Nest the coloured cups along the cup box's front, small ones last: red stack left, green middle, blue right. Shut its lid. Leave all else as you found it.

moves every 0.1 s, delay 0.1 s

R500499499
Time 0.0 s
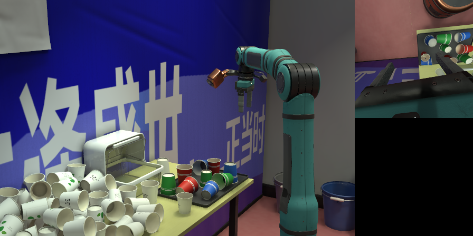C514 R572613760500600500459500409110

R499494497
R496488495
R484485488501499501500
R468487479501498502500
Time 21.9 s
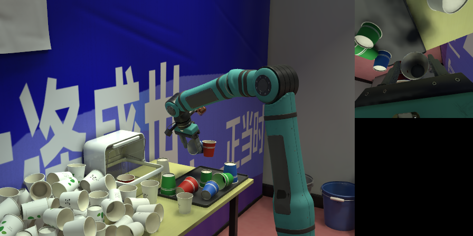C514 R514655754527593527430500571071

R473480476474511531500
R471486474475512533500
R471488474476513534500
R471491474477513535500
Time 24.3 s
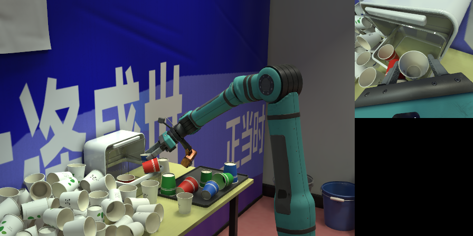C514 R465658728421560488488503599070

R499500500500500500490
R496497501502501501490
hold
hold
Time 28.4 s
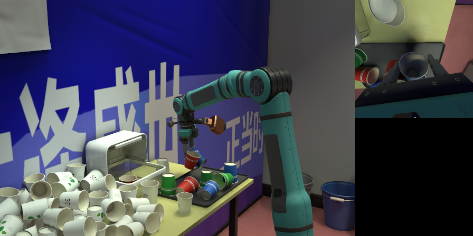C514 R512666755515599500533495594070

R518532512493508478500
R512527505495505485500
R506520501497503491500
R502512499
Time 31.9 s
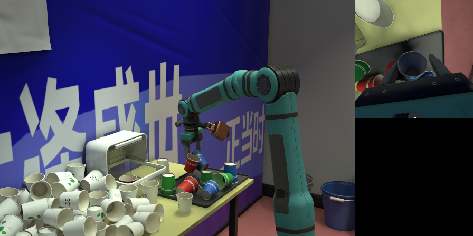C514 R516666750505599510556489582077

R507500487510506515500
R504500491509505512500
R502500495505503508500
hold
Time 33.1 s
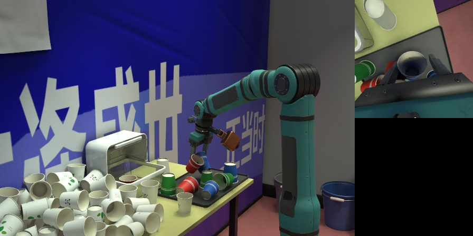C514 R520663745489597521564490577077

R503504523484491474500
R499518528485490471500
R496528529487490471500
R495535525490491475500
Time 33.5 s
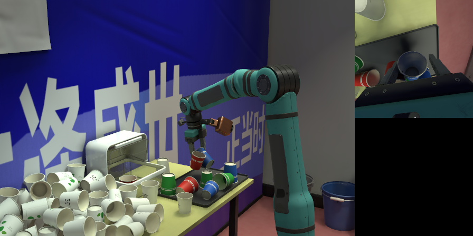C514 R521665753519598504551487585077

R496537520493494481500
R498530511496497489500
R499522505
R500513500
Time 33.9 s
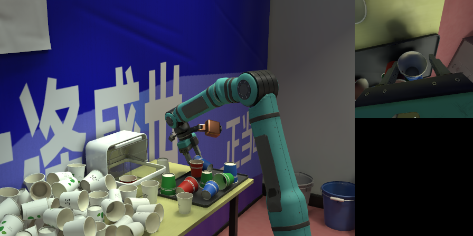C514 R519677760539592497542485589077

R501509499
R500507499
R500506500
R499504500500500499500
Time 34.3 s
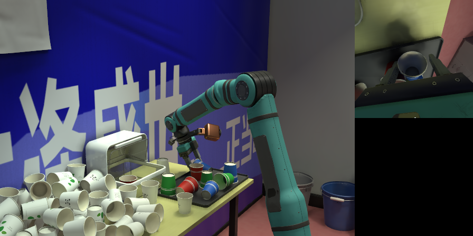C514 R519681760540592497542485590077

R499504500
R497501500
R495500501
R492498502
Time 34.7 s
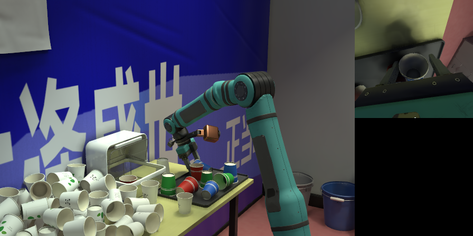C514 R519683760541591497542484590077

R490497503
R489494504
R489492504
R492492503
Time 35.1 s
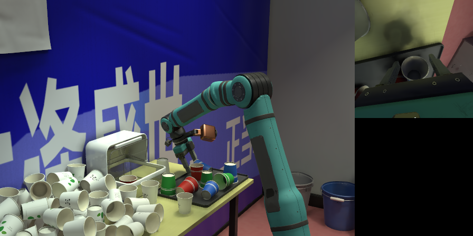C514 R515682762541591497542484590077

hold
hold
hold
R500492499500500501500
R500483498500500502500
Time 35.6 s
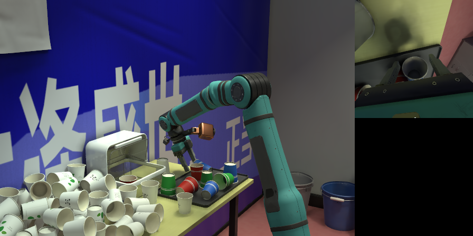C514 R513681762541591497542484590077

R502468494501502506500
R504457489503504511500
R507455482507506518500
R510462476510508524500
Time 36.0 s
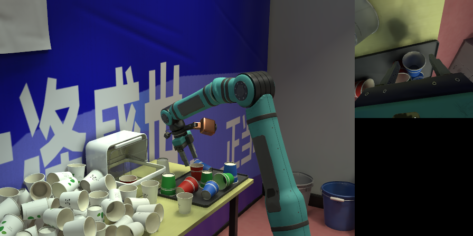C514 R514672761535594497544486589077

R512478470514509528500
R513492468515509529500
R513505469515507526500
R511511473514503522500
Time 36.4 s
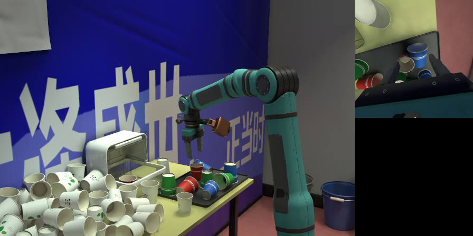C514 R518663752505599510557489582077

R508514481510501515500
R504513488506500509500
R502509495
R501504498501500501500
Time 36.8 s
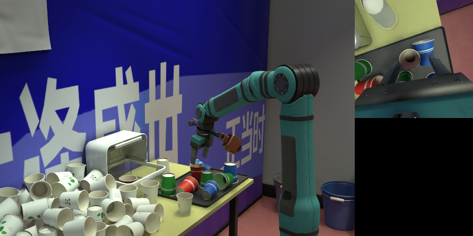C514 R520668745484596523561491579077

hold
hold
hold
R500498499500500500470
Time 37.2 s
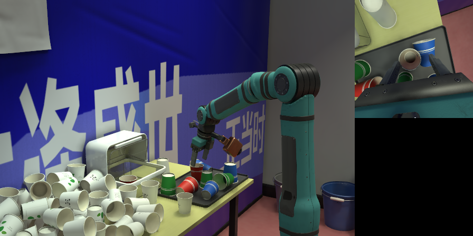C514 R521669744483596524561491578077

hold
hold
hold
R501499499
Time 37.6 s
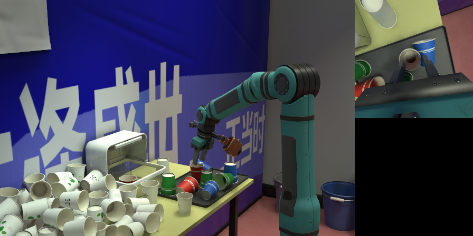C514 R521669744483596524561491578047

R500503500500499500500
R500507501500498500500
R499511501
R500511500
R500510499
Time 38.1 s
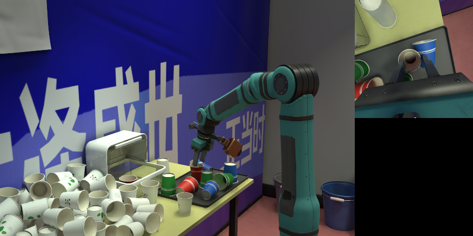C514 R520671745483596523560491580047

R500508499
R500506500
R500504500
hold
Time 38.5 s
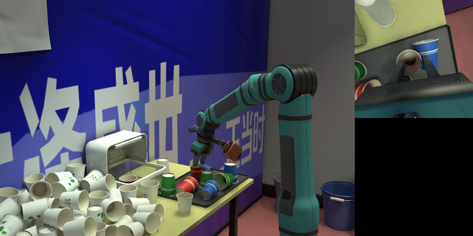C514 R520675745483596523560491580047

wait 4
R500502499
R499503500
hold
hold
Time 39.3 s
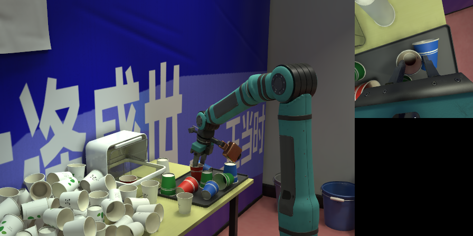C514 R520675745483596524560491579047

hold
R500503499499499501517
hold
hold
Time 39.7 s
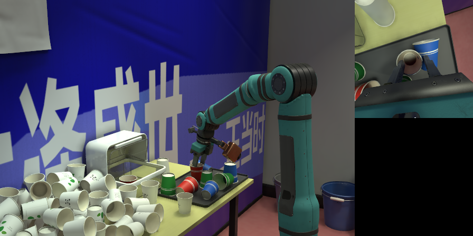C514 R520675745483596524560490580052

hold
hold
R499503499498500501500
R499504498498500501500
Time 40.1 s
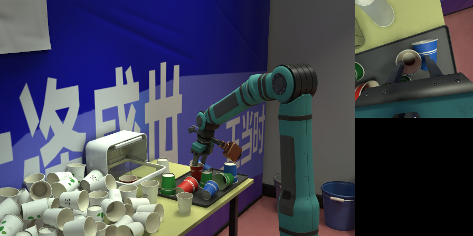C514 R520675746484595525560489579057

hold
hold
hold
hold
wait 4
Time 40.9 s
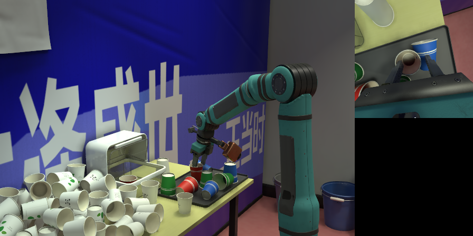C514 R520675746484595525560489579058

hold
hold
hold
hold
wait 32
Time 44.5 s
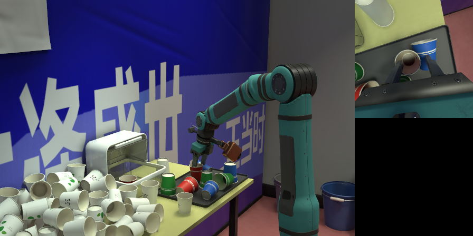C514 R520675746484596525560489579059

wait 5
R498505499
R498507499
R498509500
R498510500
R498511500
hold
hold
hold
hold
R498511501498500502509
R499512501
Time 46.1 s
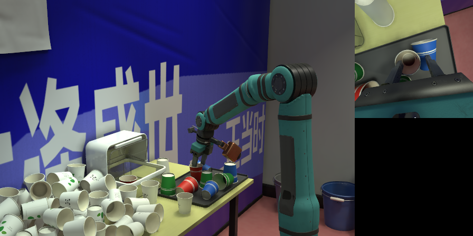C514 R520675746485596525560489579059

hold
R499512501
hold
hold
hold
R499513502
hold
hold
hold
R499513501
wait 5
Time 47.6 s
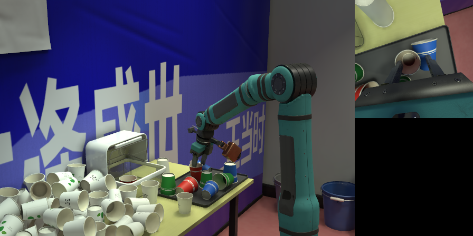C514 R520675746485595526560489579061

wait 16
R499514501498499501500
R498515501499499501500
R498516501500500500500
R498517502500500500500
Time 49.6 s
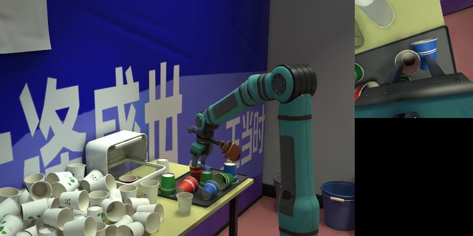C514 R520675746485595526560488579061

hold
R498518502
R498518502500500500500
hold
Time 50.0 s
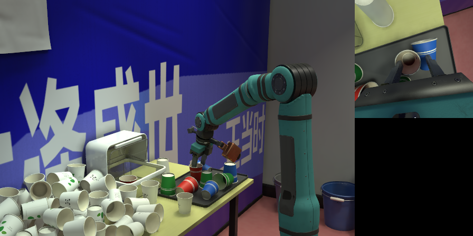C514 R520675746485595527560487579061

hold
hold
hold
hold
R498517503
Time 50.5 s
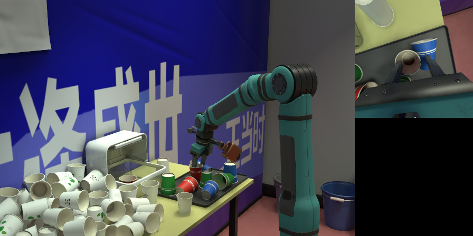C514 R520675746486595528560486579061

hold
hold
hold
hold
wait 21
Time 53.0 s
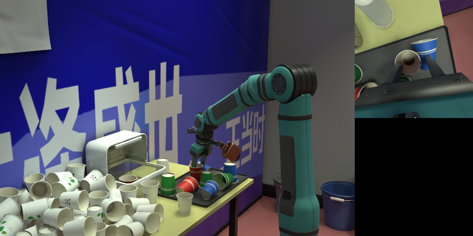C514 R520675746486595528560486579061

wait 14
R499512500498500502485
R499507499497499502500
R499503497496499503500
R499499495
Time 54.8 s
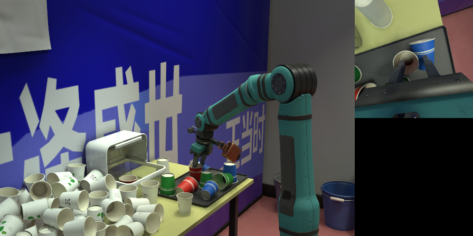C514 R520675747486595528561486578047

R499498495496499503500
R500497496
hold
hold
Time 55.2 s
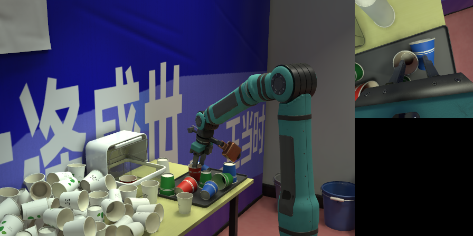C514 R520675746484596524560490580046

hold
R500492499
R500486499
R500483498500497500500
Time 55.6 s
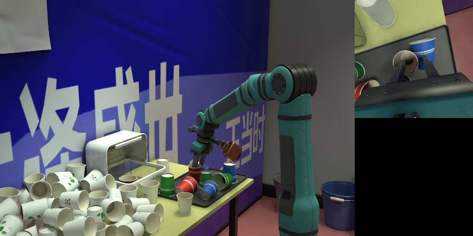C514 R520674745483596524560491580046

R500484498500492499500
R499487498499482496500
R498489497499472494500
R497494495499462492500
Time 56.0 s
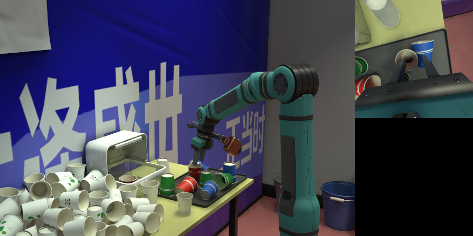C514 R520669745483596522552490585046

R496496494499455491500
R495498494498450490500
R495499494498448489500
R496499495498448489500
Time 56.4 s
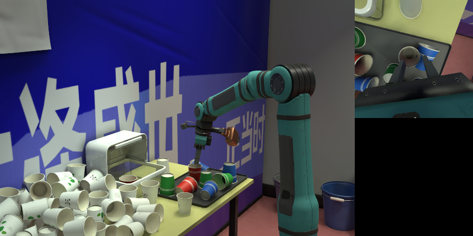C514 R518668744485598511503489599046

R497499495499449490500
R497498495499452491500
R498499495499457492500
R499499497499467493500
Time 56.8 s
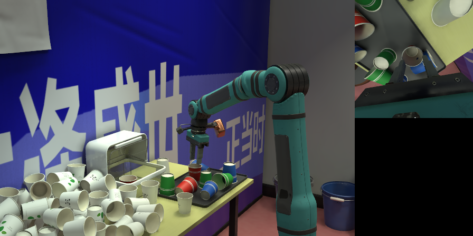C514 R517668742493600502443494582046

R500499498500478495500
R500498499500489498500
hold
R500498499500499500500
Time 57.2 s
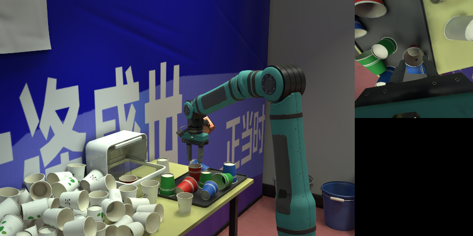C514 R516668742500600500420500560046

hold
hold
R501500499500500500467
R501502499
R501506499
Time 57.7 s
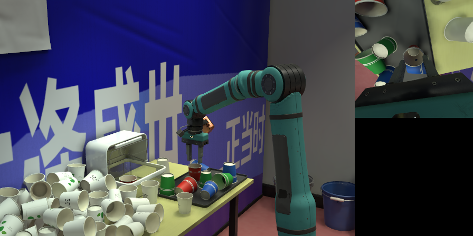C514 R516668742500600500419500559040

R501511499
R500520499
R500528499
R500532499
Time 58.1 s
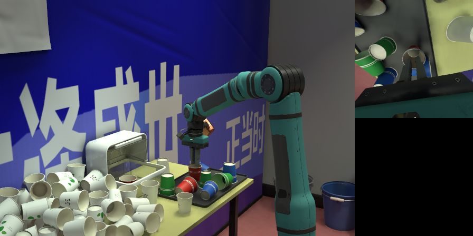C514 R517672742500600500419500559013

R501531499
R501524499
R501517498
R500510499
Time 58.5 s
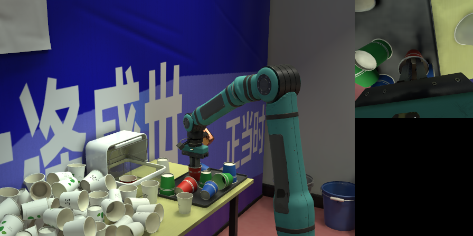C514 R517683742500600500419500559013

R500504499
R500501499
hold
hold
